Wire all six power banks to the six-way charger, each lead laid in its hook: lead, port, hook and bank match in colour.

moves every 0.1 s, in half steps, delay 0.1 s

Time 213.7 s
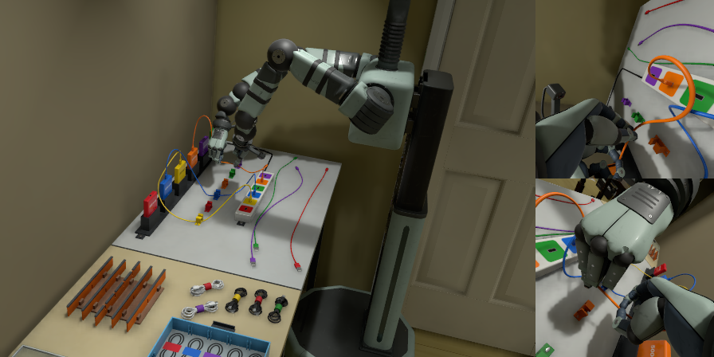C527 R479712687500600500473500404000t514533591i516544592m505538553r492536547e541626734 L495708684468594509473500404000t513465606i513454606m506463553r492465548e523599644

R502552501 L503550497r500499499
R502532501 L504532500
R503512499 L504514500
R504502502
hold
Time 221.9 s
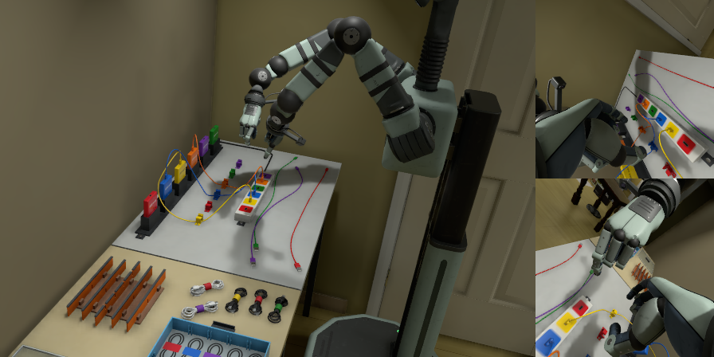C527 R506671646500600500472500404029t513511591i513568591m505536563r492534555e571591690 L520670630467594509473500404030t513490604i513432605m505464563r492466555e562570590

B475534500
B481526500
B488516500
B495507500
hold
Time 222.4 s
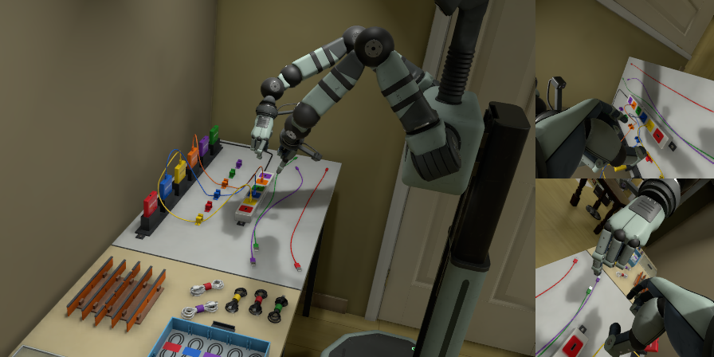C527 R514671626500600500472500404029t513511591i513568591m505536563r492534555e579591671 L528670610467594509473500404030t513490604i513432605m505464563r492466555e570570571

hold
hold
hold
hold
hold
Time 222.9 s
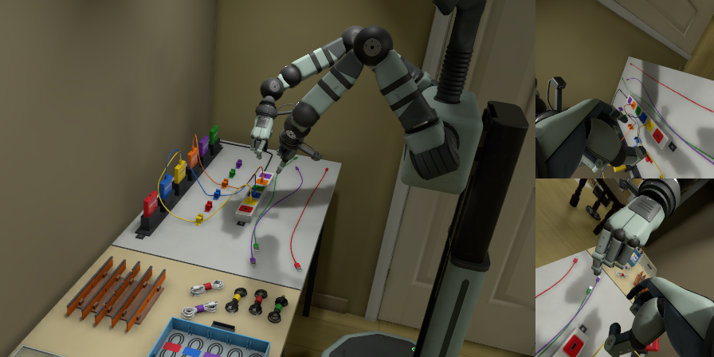C527 R513672627500600500472500404029t513511591i513568591m505536563r492534555e579591670 L527670611467594509473500404030t513490604i513432605m505464563r492466555e570570570

hold
hold
hold
hold
L503500499501498498500
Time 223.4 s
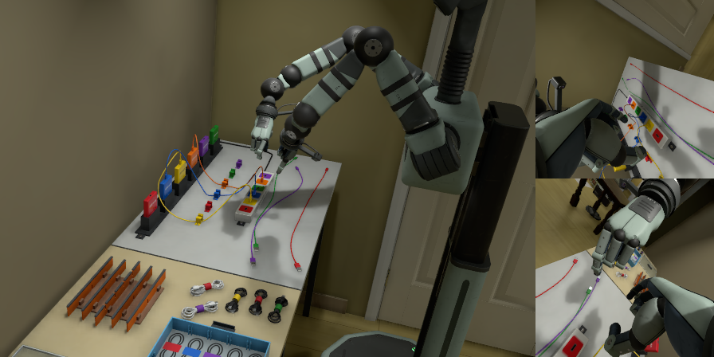C527 R513672627500600500472500404029t513511591i513568591m505536563r492534555e579591670 L527670611467594509473500404030t513490604i513432605m505464563r492466555e570570570

L501502498501490494500
L497508497499480487500e488506488
L495512496499470478500e483508479
L494514493500462471500e478510475
L490516493499452467500e476512472
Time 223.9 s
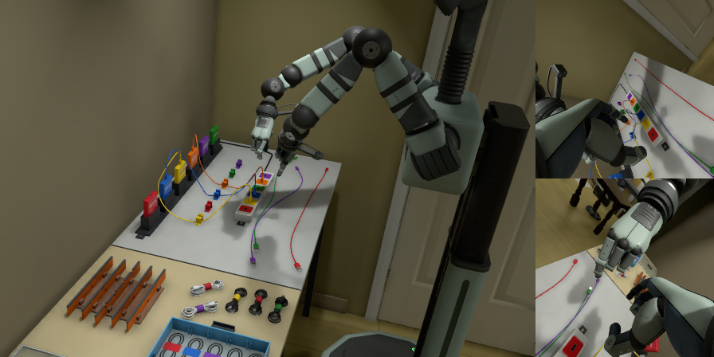C527 R514672627500600500472500404029t513511591i513568591m505536563r492534555e579591670 L527672610476597505487502401030t513490604i513432605m505464563r492466555e568571568

L487516494501444463500e475514469
L485516493502438461500e473518466
L484516493501432459500e472518464
L480512491504428458500e473520462
L477510492505428460500e475522463
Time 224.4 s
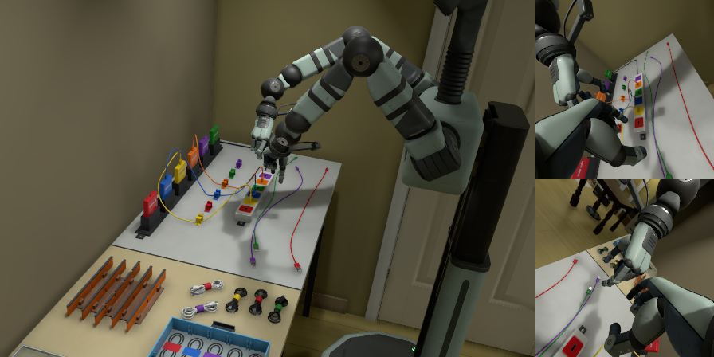C527 R514671627500600500472500404029t513511591i513568591m505536563r492534555e579591670 L524677608511599502541498409030t513490604i513432605m505464563r492466555e562574559

L470506493507428466500e477524463
L449500492515428476500e476526461
L420492493523430493500e475530458
L412488491523442508500e477530463
L426486489518458513500e484524473
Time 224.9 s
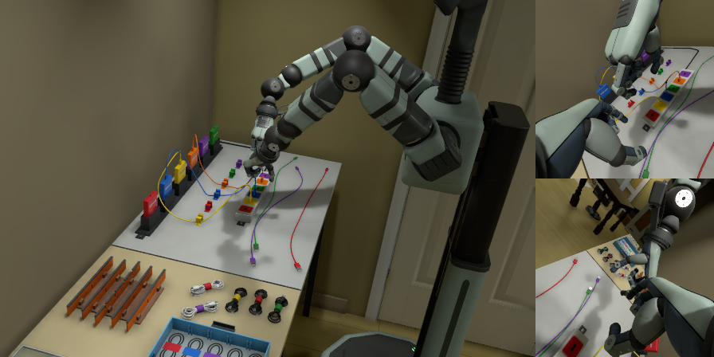C527 R514671627500600500472500404029t513511591i513568591m505536563r492534555e579591670 L511677607527592530588490454030t513490604i513432605m505464563r492466555e556580547

L454488490513474510500e489518484
L480494495506488507500
L496496500
hold
L504498502500500500500
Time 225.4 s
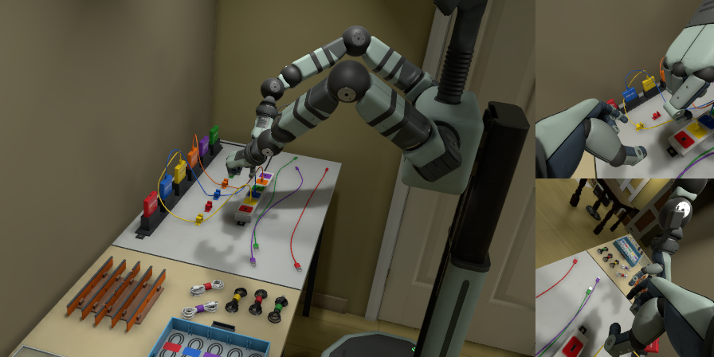C527 R514672626500600500472500404029t513511591i513568591m505536563r492534555e579591670 L498675605512589544596500474030t513490604i513432605m505464563r492466555e554583543

hold
R505500504500508500500t501503500i501497500 Lt500496500i500504500
R508502510500524500500t501507500i501493500 Lt500494500i500507500
R511502516500534500500t501510500i501490500 Li500507500
R512504518500536500500t501510500i501489500 Lt500496500
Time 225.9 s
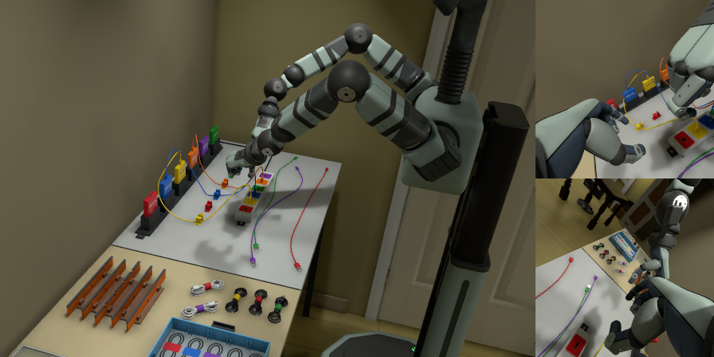C527 R514672628500600500461500408022t513515591i514564591m505536563r492534555e580589671 L498675605512589544597500474023t513486604i513436605m505464563r492466555e554583543

R511504520500538500500t501507500i500495500 Lt500496500i500504500
R511504520500538500500t501504500i501495500 Li500504500
R510504517500536500500t501504500 Lt500497500
R511504516502536501500t500498499i501494498m500500499r500500499 Lt499500500i499500500
R511504516502538501500t500496500i500499500m499500500r500499500 Lt500491498i501509498m500500499r500500499
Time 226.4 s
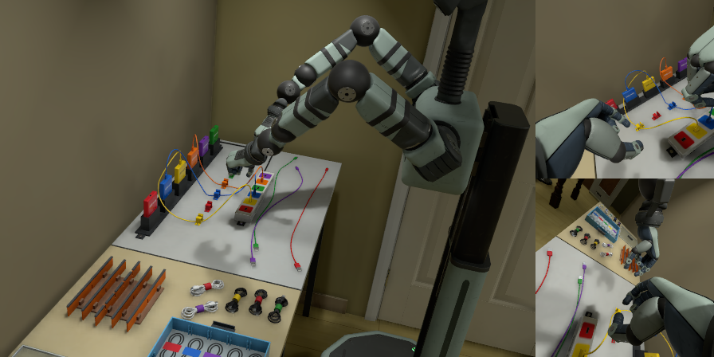C527 R517673633500600500432500427008t515525591i515554591m505536563r492534555e585583674 L498675605512589544596500474016t513481604i513442605m505464563r492466555e554583543

R510502517500536500500t500499500m499500500r500500501 Lt499500500i500501500m500499500r500501500
R510502517500536500500t500502499i500498500m500501500r500500501 Lt500498500i500501500m500499500
R510504517500538500500t501510496i502491496m501500498r500501498 Lt501490498i501509498m500500499r500500499
R512504516500536500500t500502500i500500501m501500500r500500499 Lt500501501i499498501m500501500r500500501
R511502516500536500500t500500501i499503501m500500501 Lt500503501i499496501r500500501
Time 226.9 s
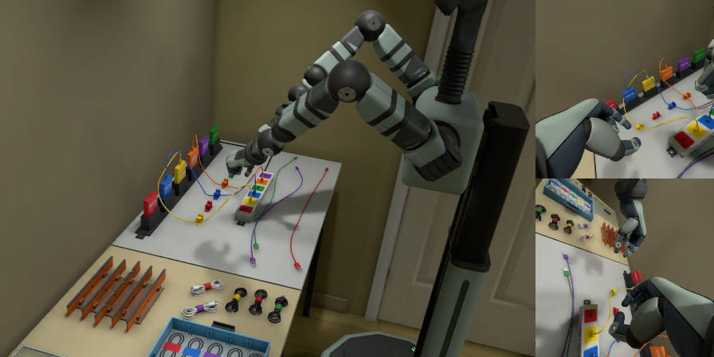C527 R519675638500600500410500456002t515528589i516548589m505537561r492534555e588579673 L498675605512589544596500474005t513474603i514449604m505463562r492466555e554583543

R510504517500536500500r500500501 Lm500500501r500500501
R510504517502536501500r500500501 Lt500502500
R510504517502538501500
R512504516500538500500
R512504518500536500500
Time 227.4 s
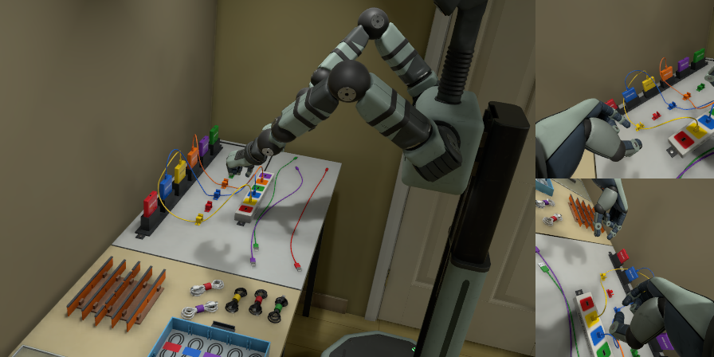C527 R521676642499600500401499489006t515526590i515553591m505537562r492534556e589576668 L498675605512589544596500474013t513479604i513442605m505463563r492466556e554583543

R510504517500536500500
R510504517500538500500
R510504517500538500500
R510504517501536498500
R512504516501536498500
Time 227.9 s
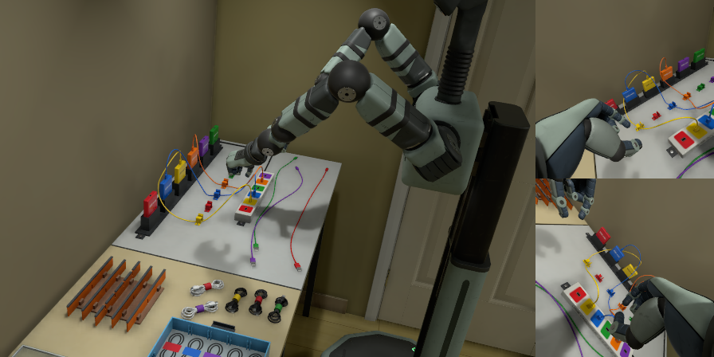C527 R523677647500600500403500524006t515526590i515553591m505537562r492534556e588576662 L498675605512589544596500474013t513479604i513442605m505463563r492466556e554583543

R512504516500538500500e488510482
R510504517500538500500
R509504519502536501500
R510504517502536501500
R511508516500534500500
